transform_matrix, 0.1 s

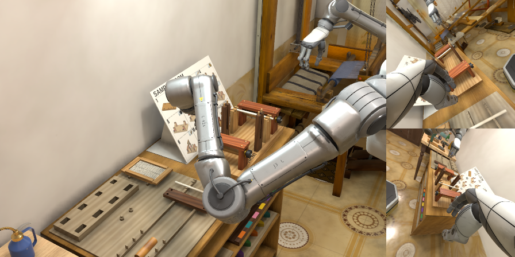R 648 -268 1003, 0 0 -100, 12 99 0, 43, tips 14 21 134, 25 80 136, 7 80 135, -11 43 71. L 525 366 954, 1 -1 -100, -39 92 -1, 16, tips 16 -34 135, 26 -67 136, 7 -66 135, -11 -43 71. Base. Camera -424 1068 1678, 71 -49 -51, -58 -82 -2
right matrix: -0.993 0.119 0.002 0.648 0.119 0.993 -0.003 -0.268 -0.003 -0.002 -1.000 1.003; gripper: 0.043; thumb: 0.014 0.021 0.134; index: 0.025 0.080 0.136; middle: 0.007 0.080 0.135; ring: -0.011 0.043 0.071
left matrix: -0.921 -0.389 0.012 0.525 -0.389 0.921 -0.007 0.366 -0.008 -0.011 -1.000 0.954; gripper: 0.016; thumb: 0.016 -0.034 0.135; index: 0.026 -0.067 0.136; middle: 0.007 -0.066 0.135; ring: -0.011 -0.043 0.071
base: 0.000 0.000 0.000

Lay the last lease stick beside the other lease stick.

right matrix: -0.993 0.119 0.002 0.648 0.119 0.993 -0.003 -0.269 -0.002 -0.003 -1.000 1.003
left matrix: -0.921 -0.389 0.005 0.514 -0.389 0.921 -0.002 0.393 -0.003 -0.004 -1.000 0.906; gripper: 0.017
